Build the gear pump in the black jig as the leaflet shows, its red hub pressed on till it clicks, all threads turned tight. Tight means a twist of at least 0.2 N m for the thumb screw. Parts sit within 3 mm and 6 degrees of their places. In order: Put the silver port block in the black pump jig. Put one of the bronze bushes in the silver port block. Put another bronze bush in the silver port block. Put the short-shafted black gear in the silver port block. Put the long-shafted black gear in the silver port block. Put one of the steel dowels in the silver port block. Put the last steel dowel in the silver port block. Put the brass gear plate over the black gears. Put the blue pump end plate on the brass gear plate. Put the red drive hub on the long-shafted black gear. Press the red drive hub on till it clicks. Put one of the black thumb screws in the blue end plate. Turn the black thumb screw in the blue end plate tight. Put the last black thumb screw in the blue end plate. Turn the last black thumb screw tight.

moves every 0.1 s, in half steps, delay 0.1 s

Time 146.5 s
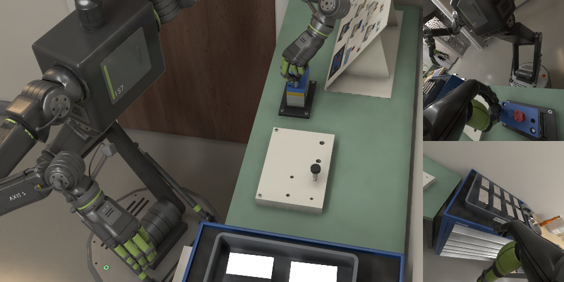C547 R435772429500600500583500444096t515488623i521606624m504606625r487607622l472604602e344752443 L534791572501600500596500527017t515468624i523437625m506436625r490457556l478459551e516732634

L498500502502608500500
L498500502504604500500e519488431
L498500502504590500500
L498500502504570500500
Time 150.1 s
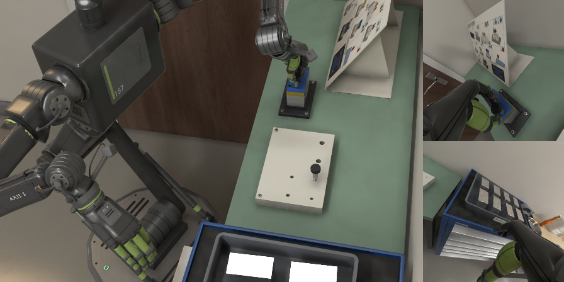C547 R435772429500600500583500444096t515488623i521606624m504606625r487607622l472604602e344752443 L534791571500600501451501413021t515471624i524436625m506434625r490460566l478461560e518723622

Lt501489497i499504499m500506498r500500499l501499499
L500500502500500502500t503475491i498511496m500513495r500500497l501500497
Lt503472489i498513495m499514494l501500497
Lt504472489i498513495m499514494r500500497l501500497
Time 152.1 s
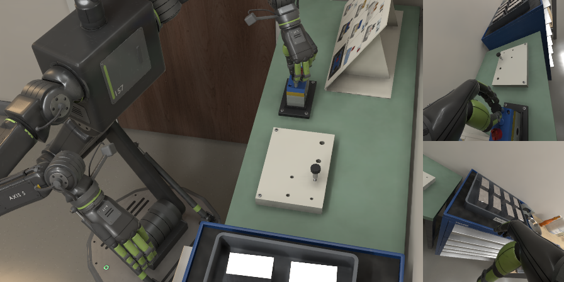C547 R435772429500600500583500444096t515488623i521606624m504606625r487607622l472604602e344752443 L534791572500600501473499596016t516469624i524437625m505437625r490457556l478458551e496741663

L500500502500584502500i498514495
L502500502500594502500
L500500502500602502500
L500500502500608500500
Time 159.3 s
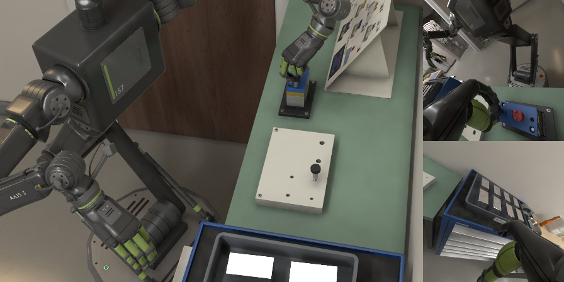C547 R435772429500600499583500444096t515488623i521606624m504606625r487607622l472604602e344752443 L534791573500600500599500513016t515468623i524439625m506436625r489457556l478458551e516732633

L498500498502608500500
L496500498502602500500
L496500500502586500500e510490454
L496500500500566500500t500474490i497512495m500514494
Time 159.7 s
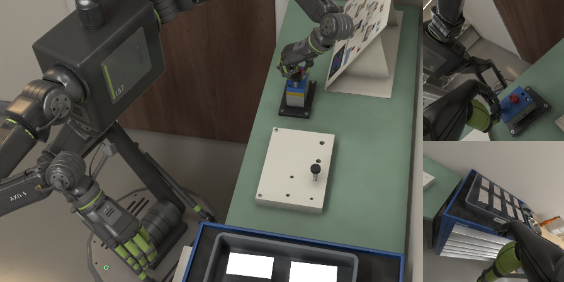C547 R435772429500600500583500444096t515488623i521606624m504606625r487607622l472604602e344752443 L535791572500600500588500452016t515469623i524439625m506436624r489457556l478458551e520729620

L496500500500542500500t500488497i499505499m500506498
L496500500500520500500t500501500i500499500m500499500
L496498500500492500500t500502500i500497500m499497500
L498496500500464500500t500503499i500495500m500495500
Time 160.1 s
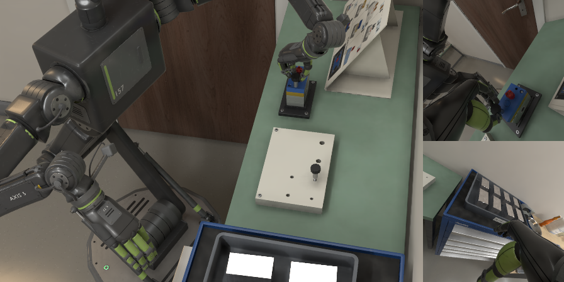C547 R435772429500600500583500444096t515488623i521606624m504606625r487607622l472604602e344752443 L534791572500600500580500439021t516472624i524437625m506434625r489457556l478458551e520729618

L498494502500432500500t500504500i500494500m500495500r500501502l500501501e495502524
L498494502500406500500t500504500i500494500m500498500r500500504l501502505
L500494502498392500500i500497501r500501504l500501503
L500496504498388500500t500501501m500501501r501503504l501501505e475510575
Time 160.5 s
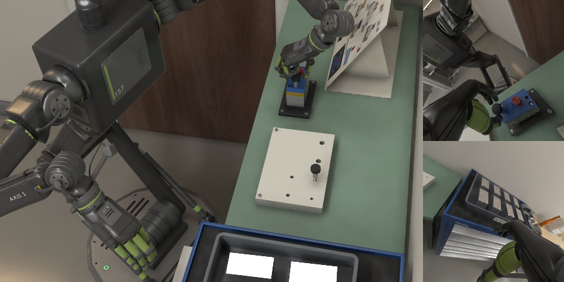C547 R435772429500600500583500444096t515488623i521606624m504606625r487607622l472604602e344752443 L534790572500600501600500509030t515476624i524430625m506431625r490458560l478460555e518731627

L500498504498388500500r501502504l501501504
L498498504498390500500r500501505e458510588
L498498502498388500500l500500502
L498498500498388500500l500500501
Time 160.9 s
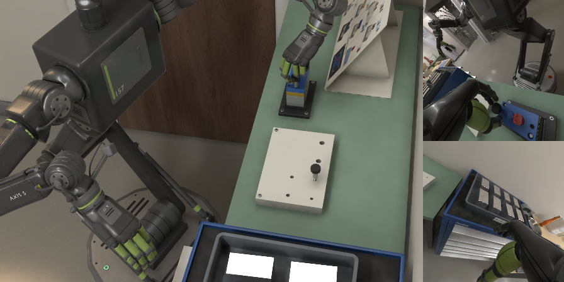C547 R435772429500600500583500444096t515488623i521606624m504606625r487607622l472604602e344752443 L534791572500600501568499574030t515476625i524431626m506431626r490460565l479461559e510733646

L496498502498392500500
L496496502498398498500
L498496500498406498500
L498496498498412500500
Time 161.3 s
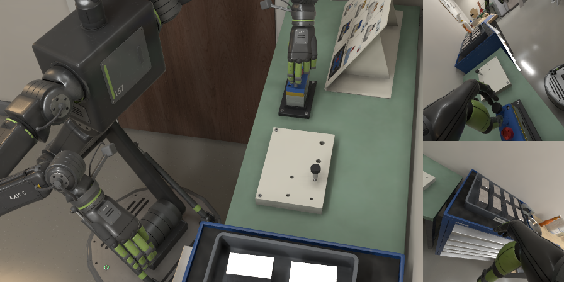C547 R435772429500600500583500444096t515488623i521606624m504606625r487607622l472604602e344752443 L534791572500600501498499600030t515476625i524431626m506431626r490460566l479461559e499740660

L498498498498416500500
L498500500500416500500
L498500500500416500500
L498498498500416500500
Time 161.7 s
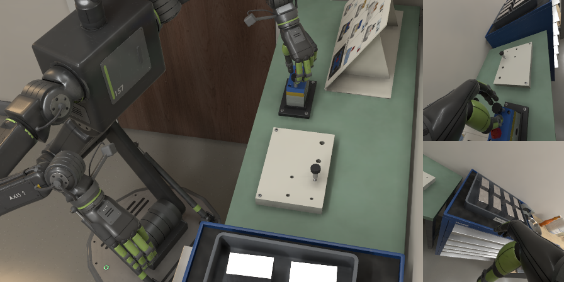C547 R435772429500600500583500444096t515488623i521606624m504606625r487607622l472604602e344752443 L533791572499600501440499580030t515476625i524431626m506431626r490460566l479461559e495742664

L500498498500412500500
L500498498500408500500e544458454
L500498498500402500500
L502496500500396500500
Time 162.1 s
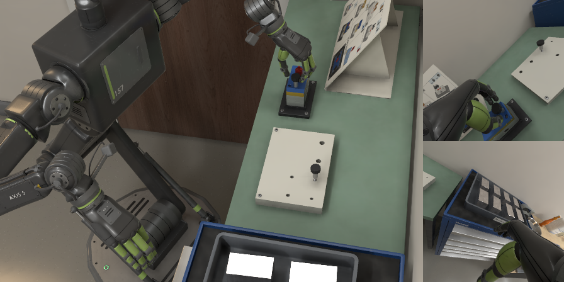C547 R435772429500600499583500444096t515488623i521606624m504606625r487607622l472604602e344752443 L533790572499600500403499524030t515476625i524431626m506431626r490460566l479461559e504735654

L502500500502392502500
L502500500502390502500e557452387
L500500500502390500500t500494500i500507500m500506500
L500500502502394502500
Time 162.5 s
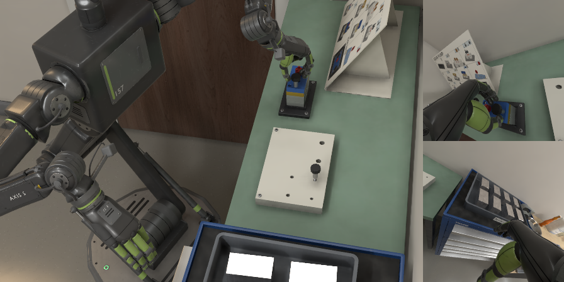C547 R435772429500600500583500444096t515488623i521606624m504606625r487607622l472604602e344752443 L534790571500600500416500446027t515475625i524432626m506433626r490460566l479461559e515726633

L500502502502410502500t500494500i499507500m500506500e521476423
L500502502502436502500t500493498i499505498m500504498
L498500502502462502500t502478492i498510496m500511495r500499498l500500498
Lt503475491i498511496m499513494r500500497l501500497
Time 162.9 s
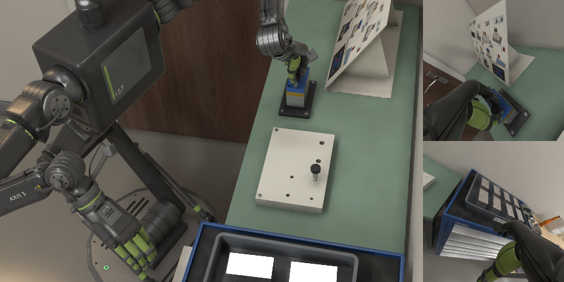C547 R435772429500600500583500444096t515488623i521606624m504606625r487607622l472604602e344752443 L535791571499600501452500412018t515470624i524439625m506436625r490460565l478461559e518723621

Lt503477492r500500497
Lt503473489i498513495m499515493r500500497l501499498
Lt503470487i498514494m500516492r500500497l501500498
L496498504500514500500t503468486i498515494m500517492r500500497l500500498
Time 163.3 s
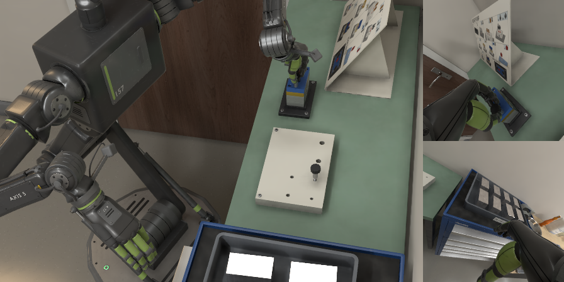C547 R435772429500600500583500444096t515488623i521606624m504606625r487607622l472604602e344752443 L534791571499600501453500412016t516469624i524439625m506436625r490460561l479460555e518723621

L496498504500538500500t502469486r500500497l500500498
L496500504500566500500t501470487i497514495l500500498e486494543
L496500504500590500500t500472488i497513495m499515493r500499497l500499498
L496500504500606500500t500473489i497512496l500499498
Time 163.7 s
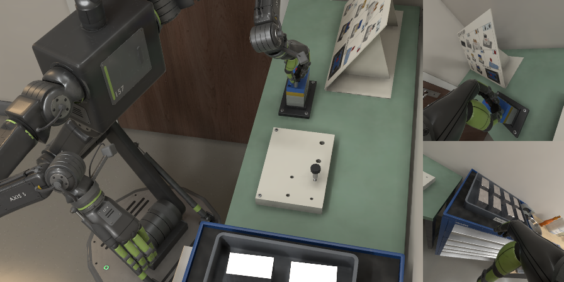C547 R435772429500600500583500444096t515488623i521606624m504606625r487607622l472604602e344752443 L534791571499600501419500441016t517469624i524439625m506436625r490460558l479460553e516723630

L496500506500612500500t500475490m500514494e457532608
L498500506498610498500t499476490i498512496m500513494r500499499l500499499
L498500506500608498500t499477491i498512496
L498500506500604498500t498477491i498511496r499498499
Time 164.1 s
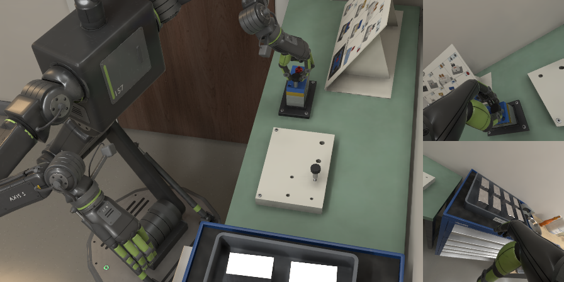C547 R435772429500600500583500444096t515488623i521606624m504606625r487607622l472604602e344752443 L533791571499600501402499517016t517469624i524439625m506436625r490458556l478458551e505732652

L498500506500598498500
L500500506500592500500
L502500506500586500500t498476491i498512496m500514494
L502500506498584498500t499474490i498513496
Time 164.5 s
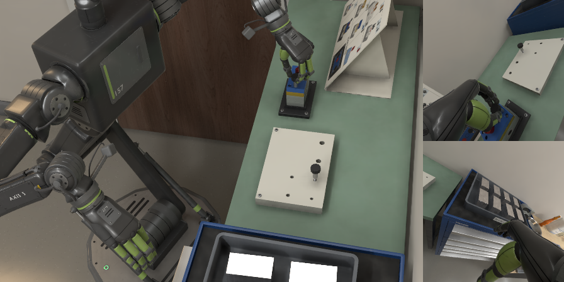C547 R435772429500600500583500444096t515488623i521606624m504606625r487607622l472604602e344752443 L533791571499600501441498581016t517469624i524439625m506436625r490457556l478458551e496741663

L502500506498584498500t499474489i498513495m500515493
L504500506500582500500m500515494
L504500504500582500500t499475490
L504500504500586500500
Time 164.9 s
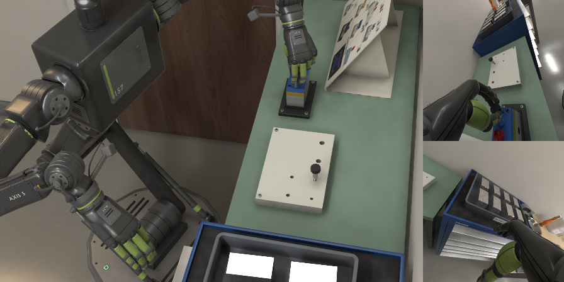C547 R435772429500600500583500444096t515488623i521606624m504606625r487607622l472604602e344752443 L533791572499600501498499600016t516469624i524439625m507436625r490457556l478458551e498740661

L504500504500594500500
L504500504498600500500
L504500502498606500500e555474427
L504500502500610498500t499475490i498512496
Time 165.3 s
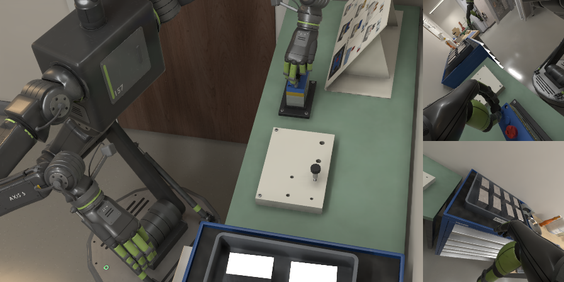C547 R435772429500600499583500444096t515488623i521606624m504606625r487607622l472604602e344752443 L534791572499600501559500581016t516469624i524439625m507436625r490457556l478458551e508735649

L502500500500612498500
L502500500500612500500e546484408
L502500500500612500500
L500500500502610500500i498510496m499515493e528484417
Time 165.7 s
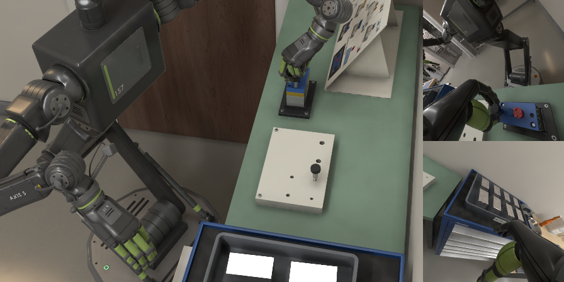C547 R435772429500600499583500444096t515488623i521606624m504606625r487607622l472604602e344752443 L534791573500600500600500501016t515469624i524439625m507436625r490457556l478458551e518732631

L498500498502604500500
L498500500502594500500
L498500500500574500500
L496500500500552500500t500484494i498506498m499509496e503490478
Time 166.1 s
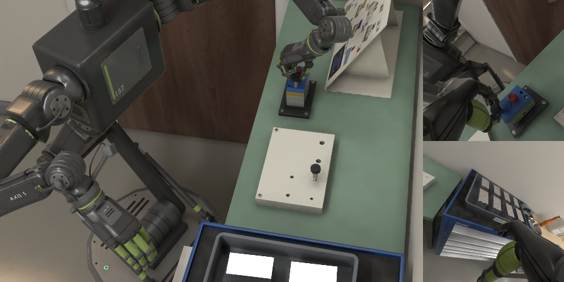C547 R435772429500600500583500444096t515488623i521606624m504606625r487607622l472604602e344752443 L534791572500600501582501443016t515469624i525440624m507436625r490457556l478458551e521730619

L496500500500530500500t500497500i500501500m500502500
L498498500500506500500t500501500i500498500m500498500
L498496500500476500500t499503500i500496500m500496500
L498496500498446500500t499504500i500494500m500494500r500501501l500501501
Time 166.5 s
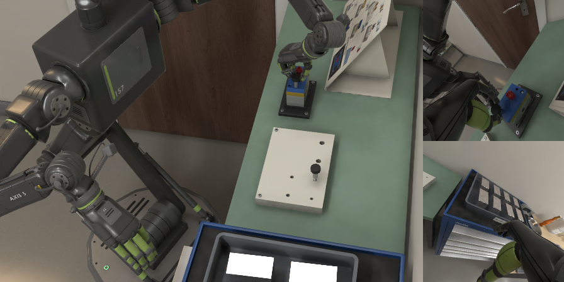C547 R435772429500600500583500444096t515488623i521606624m504606625r487607622l472604602e344752443 L534791572500600501582501443022t516472624i525437625m507434625r490457556l478458551e521730618

L498494502498416500500t499504500i499493500r500501502l500500503
L500494504500396500500m500498500r500502506l500501503e485506557
L500496504500388500500t500501500i499498501r500501504l501502506
L498498504498388500500m499501500e470508581
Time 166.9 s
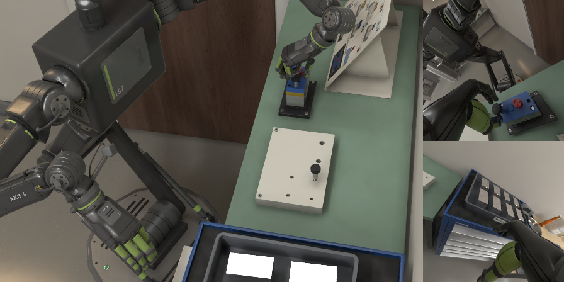C547 R435772429500600500583500444096t515488623i521606624m504606625r487607622l472604602e344752443 L534791572500600502599500511031t515476624i524430625m507430625r490459561l478460555e518732630

L498498502498388500500r501501503l500500503
L498496502498388500500l500500502
L498496502498388498500r500501503
L498498502498392498500e442518581
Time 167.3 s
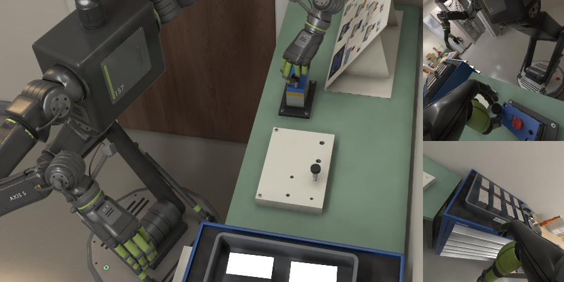C547 R435772429500600500583500444096t515488623i521606624m504606625r487607622l472604602e344752443 L534791572500600502549499587030t515476624i523431626m506431625r490461564l478461559e508735649

L498498502498396498500r500500502l501500501
L498498500498402498500r500499501
L496496500498408500500r500499501
L496496498498414500500
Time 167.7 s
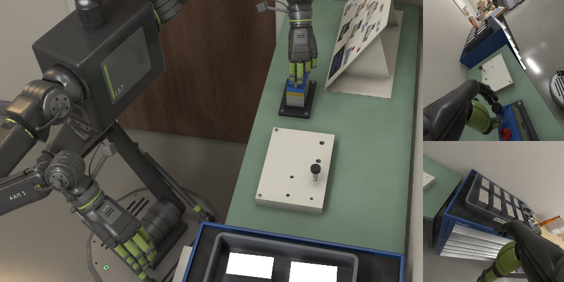C547 R435772429500600500583500444096t515488623i521606624m504606625r487607622l472604602e344752443 L534791572500600501488499599030t515476624i523431626m506431625r490460566l479461560e498740662

L498498498498416500500
L498500500500418500500
L498498500500418500500
L500498498500414500500
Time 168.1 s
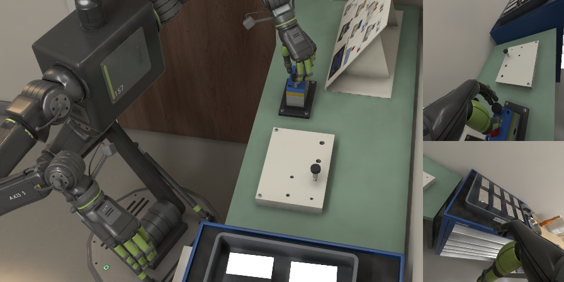C547 R435772429500600499583500444096t515488623i521606624m504606625r487607622l472604602e344752443 L533791572499600501427499568030t515476624i523431626m506431625r490460566l479461560e496742663

L500498498500408500500
L500498498500404500500e553458442
L502498498500396500500
L502498500500390500500e568446399
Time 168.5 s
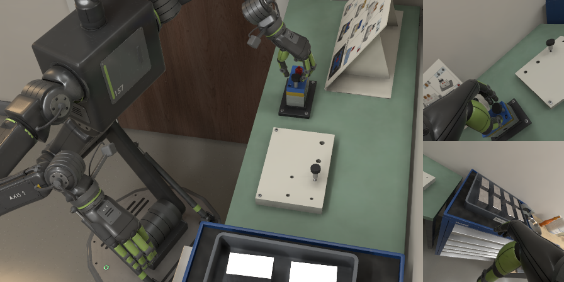C547 R435772429500600499583500444096t515488623i521606624m504606625r487607622l472604602e344752443 L534790572499600500400499501030t515476624i523431626m506431625r490460566l479461560e506734651

L502500500502388500500
L502500500502388502500t500495500i500506500m500505500
L500502500502392502500e540476400
L498504502502404502500i500506500m500505500e524470415
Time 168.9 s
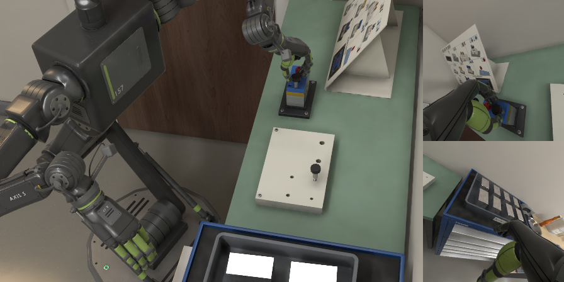C547 R435772429500600500583500444096t515488623i521606624m504606625r487607622l472604602e344752443 L534791571500600500424500435023t515473624i524435626m506435625r490460566l479461560e517727630

L498502502502428502500t500499500i500504500m500505500
L498500502502454502500t501490497i499506498m500505498r500500499l500500499e504480466
Lt503474491i498513495m500512494r500500497l500500497
L496500502500494500500t505462482i497519491m499518490
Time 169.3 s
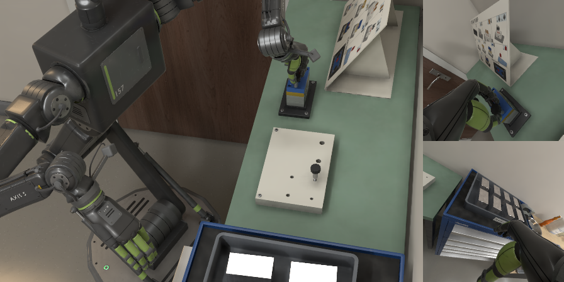C547 R435772429500600500583500444096t515488623i521606624m504606625r487607622l472604602e344752443 L534791572500600501453501412018t515470624i524439625m506436625r490460565l479461559e518723621

Lm499519491r500500497l501500497
Lt504462482i497519492m499520491r500500497l501499498
L498498504500508502500r500500497l501499498
L496498504500528500500t503464483i496518493m499519491r500500497l500500498
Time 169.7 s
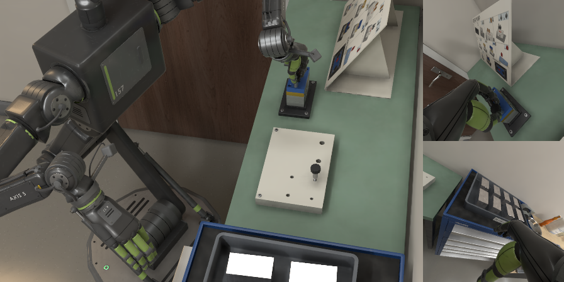C547 R435772429500600500583500444096t515488623i521606624m504606625r487607622l472604602e344752443 L534791571500600501449500414016t516469624i525440625m507436625r490460561l479460555e518723621

L496500504500552498500t502467485i496516494m498518492r500500497l500500498
L496500504500578500500t502471488i497514495m498515494l500500498e482500555
L496500504500596500500t501474490i498513495m498514494r500499498l500499498
L496500504500602500500t500476491i497512496m500513495l500499498
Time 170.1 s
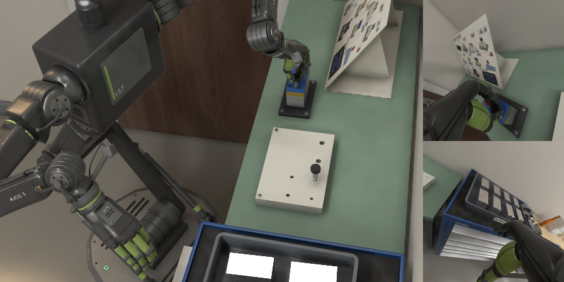C547 R435772429500600500583500444096t515488623i521606624m504606625r487607622l472604602e344752443 L534791571500600500414500449016t517469624i525439625m506436625r491460558l479460553e515723632

L498500504502604500500t500478492i497511496m500512495
L498500506502604500500r499499499l500499499
L498500506500602500500t500478492
L498500506500598500500t499477492i498512496r499499499
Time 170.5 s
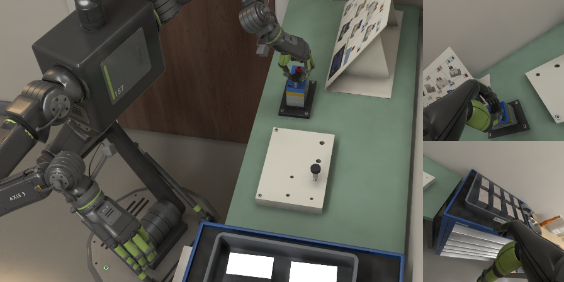C547 R435772429500600500583500444096t515488623i521606624m504606625r487607622l472604602e344752443 L533791571499600501403499522017t517469624i524439625m506436625r490458557l478458551e505734653

L498500506500596498500t500475490i498513495m499513494r500498499
L500500506500590498500
L502500506498584500500
L502500506498568500500t500472489i497514495m500515494
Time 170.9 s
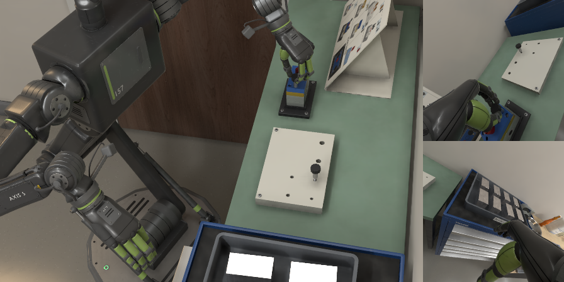C547 R435772429500600500583500444096t515488623i521606624m504606625r487607622l472604602e344752443 L533791571499600501437499578016t517469624i524439625m506436625r490457556l478458551e496741663

L502500506498550498500t500471488i497515495m500516493
L502500504500528498500
Lt499472488m499515493
Lt499473490i498514495m499514494
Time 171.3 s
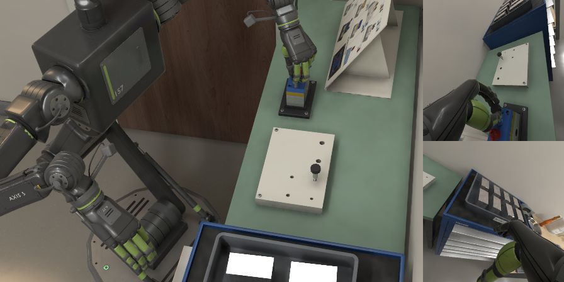C547 R435772429500600500583500444096t515488623i521606624m504606625r487607622l472604602e344752443 L533791572500600501457499590016t517469624i524439625m506436625r490457556l478458551e495742664

Lt499475490i498513495
L504500504500504500500t498476491i498512495m500513494
L502500504500530500500t498478492i497511496m500512495
L502500506500562500500t498479492
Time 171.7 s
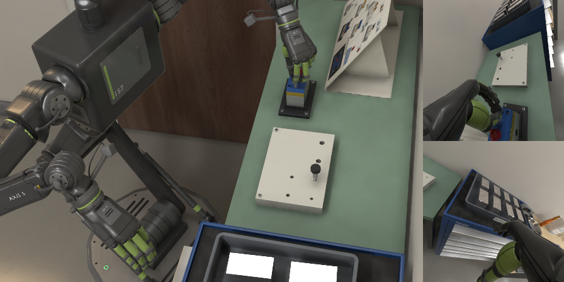C547 R435772429500600500583500444096t515488623i521606624m504606625r487607622l472604602e344752443 L533791572500600501465499594016t516469624i524439625m506436625r490457556l478458551e496742663

L504500506500578500500
L504500504500582500500t499478492m500513495e533472466
L504500504500582500500t499475490i498513495m500514494
L504500502500582498500t499474490i498514495m499515494
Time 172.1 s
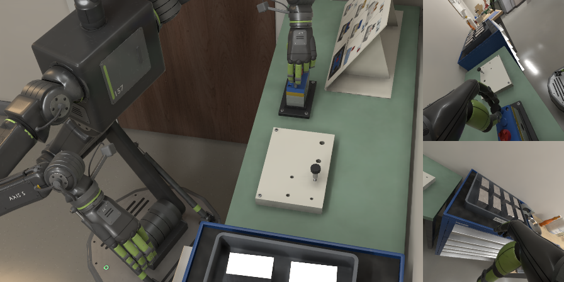C547 R435772429500600500583500444096t515488623i521606624m504606625r487607622l472604602e344752443 L533792572499600501523499597016t516469624i524439625m507436625r490457556l478458551e502737657

L504500502500582498500
L504500502500582500500
L504502500500572500500t498475490
L502502500500556500500e528486453
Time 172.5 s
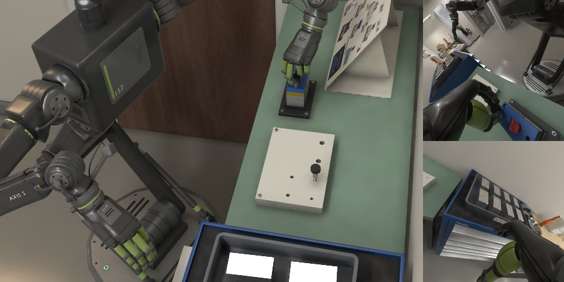C547 R435772429500600500583500444096t515488623i521606624m504606625r487607622l472604602e344752443 L534792572500600501572500569015t518469624i524439625m505437625r490457556l478458551e511734645

L502500502500532500500t495476490i497513495m501512494
L502500502500514500500
Lt493476491m501512495
Lt493475490i498514495
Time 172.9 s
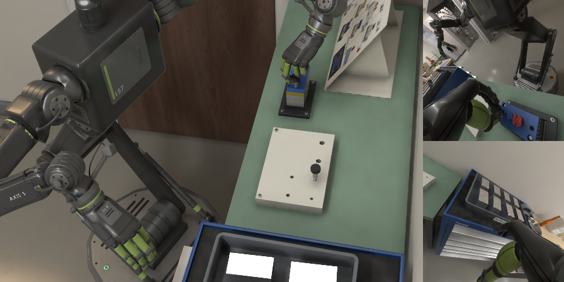C547 R435772429500600500583500444096t515488623i521606624m504606625r487607622l472604602e344752443 L534792572499600500581500558016t519468624i523438625m506437625r490457556l478458551e513733641

L500500502500504498500t493474489i498515495m500513494
L500500502500528498500
L500500502500558500500t492475490i498514495
L500500500500572500500e525488443
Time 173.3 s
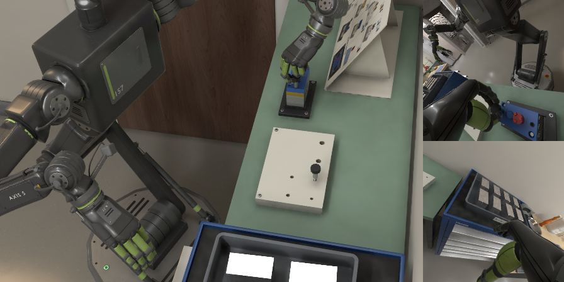C547 R435772429500600500583500444096t515488623i521606624m504606625r487607622l472604602e344752443 L534792572500600500592500540016t519468624i524438625m506437625r490457556l478458551e515732637

L500500500500576500500t491476490i498513495
L500500500502576500500m500512495
L500500502502574500500e516492447
L498500502500566498500
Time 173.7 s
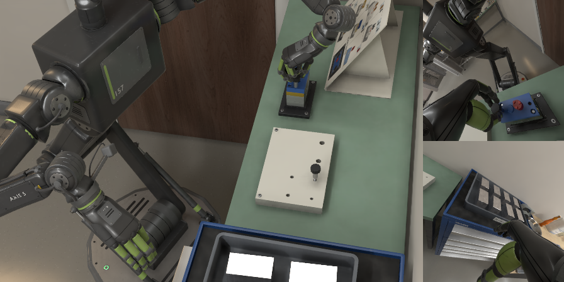C547 R435772429500600500583500444096t515488623i521606624m504606625r487607622l472604602e344752443 L534791572499600500599501487016t520468624i525437625m505438625r490457556l478458551e519730625

L498502504500552498500t489475490i497515495
L498502504502532500500
Lt486475489i497516495
hold
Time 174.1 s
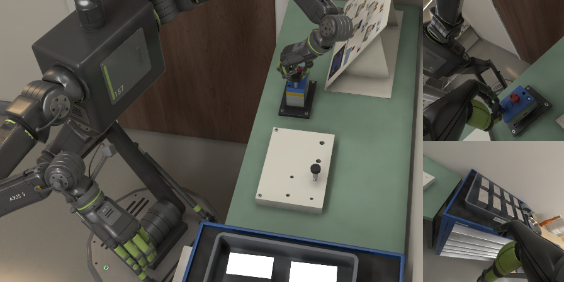C547 R435772429500600500583500444096t515488623i521606624m504606625r487607622l472604602e344752443 L534791572499600500593501463014t522468624i525437626m504439625r490457556l478458551e520730621

Lt485477490i497515494
Lt491482493i497512496m501508496
Lt495493498i499504499m501503499
Lt500501500i500499500m500499500
Lt499503500i500497500m500497500
Lt499505500i500495500m500494500
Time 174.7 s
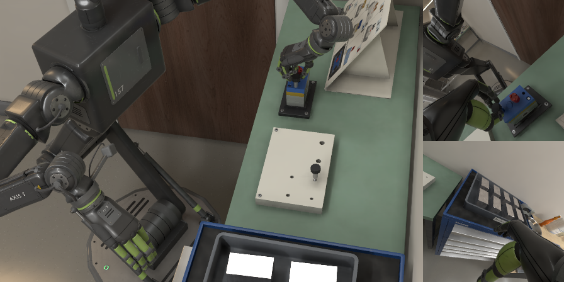C547 R435772429500600500583500444096t515488623i521606624m504606625r487607622l472604602e344752443 L534792572499600501593501463018t523470624i525436626m504437625r490457556l478458551e520730621

Lt495508500i500492499m501491500r500501502l500500502
Lt494507501i499494500m502493501r500502506l501502505
Lt495504501i499497500r500501504l500501503
L498496502t497501500i499500500m501499500r500503504l500502505
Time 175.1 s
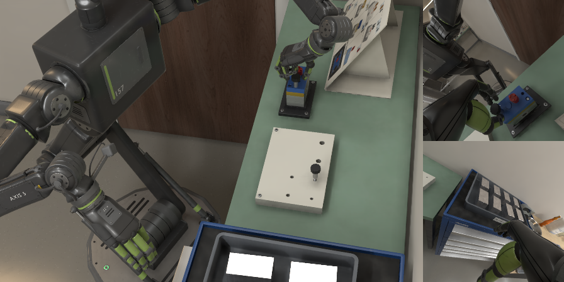C547 R435772429500600500583500444096t515488623i521606624m504606625r487607622l472604602e344752443 L534792572499600501593501463033t518477624i524428625m505429625r490458560l479459554e520730621

L498486502r500502504l500501504
L500474500t499502500i500499500m500498500l501501503
L500468490498488500500t499502500l501500502
L501472478498472500500r500500502e500486492
